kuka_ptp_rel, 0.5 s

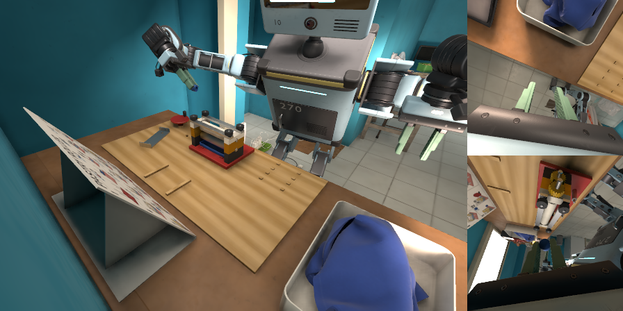R joints 155 86 -96 112 -38 80 103, 418 -317 247, 8 77 -64, -94 -16 -31, 20. L joints 148 71 -85 123 -69 107 -123, 399 333 196, 0 0 -100, 2 -100 0, 39. Torso joints 264. Base. Camera 999 197 470, -72 -42 -55, -52 85 2

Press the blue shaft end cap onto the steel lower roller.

R: PTP_REL {A1 -3.32, A2 8.57, A3 0.72, A4 -0.87, A5 -2.50, A6 3.59, A7 15.72}
R: GRIP(7.7)
